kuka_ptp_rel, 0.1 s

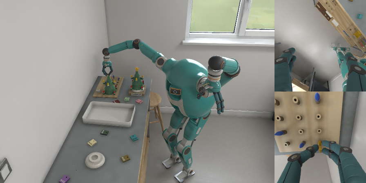R joints 65 110 -73 65 119 -72 10, 356 -719 56, 2 -3 -100, 77 -64 3, 7, tips 0 -12 146, 12 12 147, -12 12 147. L joints 18 143 4 57 -43 115 -103, 358 512 434, 0 0 -100, 0 -100 0, 126, tips 0 75 145, 12 -74 147, -12 -74 147. Torso joints 428. Base. Camera 1214 1164 1180, -45 -71 -55, -84 55 -3

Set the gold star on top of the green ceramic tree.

R: PTP_REL {A1 -0.03, A2 -0.09, A3 -0.02, A4 -0.11, A5 0.02, A6 0.03, A7 -0.06}
R: GRIP(0.0)
R: SET_thumb({thumb_x 0.0, thumb_y 2.5, thumb_z 0.0})
R: SET_index({index_x 0.0, index_y -1.7, index_z 0.0})
R: SET_middle({middle_x 0.0, middle_y -2.3, middle_z 0.1})
L: PTP_REL {A1 -0.06, A2 0.02, A3 0.03, A4 -0.02, A5 0.02, A6 -0.01, A7 0.00}
